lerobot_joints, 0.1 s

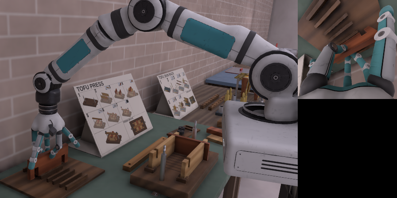R joints 8 63 68 0 49 10, 720 -90 81, 0 0 -100, 95 -30 0, 9, tips 0 -13 146, 102 -33 138, 6 11 146, -6 11 146, -103 -34 138. Torso joints 777. Base. Camera 216 804 563, 18 -95 -26, -98 -21 7
{"j1.pos": 7.8, "j2.pos": 63.2, "j3.pos": 67.7, "j4.pos": 0.0, "j5.pos": 49.0, "j6.pos": 9.7, "grip.pos": 6, "thumb_x.pos": 0.0, "thumb_y.pos": -12.6, "thumb_z.pos": 145.8, "index_x.pos": 101.9, "index_y.pos": -33.1, "index_z.pos": 138.4, "middle_x.pos": 6.2, "middle_y.pos": 10.8, "middle_z.pos": 145.5, "ring_x.pos": -6.2, "ring_y.pos": 10.8, "ring_z.pos": 145.8, "little_x.pos": -102.7, "little_y.pos": -33.6, "little_z.pos": 137.8, "t1.pos": 777.2, "forward.pos": 0.0, "left.pos": 0.0, "turn_left.pos": 0.0}

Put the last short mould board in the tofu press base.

{"j1.pos": 7.9, "j2.pos": 59.6, "j3.pos": 70.4, "j4.pos": -0.1, "j5.pos": 50.0, "j6.pos": 8.1, "grip.pos": 8, "thumb_x.pos": 0.0, "thumb_y.pos": 16.0, "thumb_z.pos": 124.1, "index_x.pos": 97.1, "index_y.pos": -31.7, "index_z.pos": 141.4, "middle_x.pos": -6.5, "middle_y.pos": -10.6, "middle_z.pos": 128.3, "ring_x.pos": 6.3, "ring_y.pos": -12.2, "ring_z.pos": 127.8, "little_x.pos": -98.0, "little_y.pos": -32.0, "little_z.pos": 140.6, "t1.pos": 777.3, "forward.pos": -0.1, "left.pos": -0.2, "turn_left.pos": 0.0}
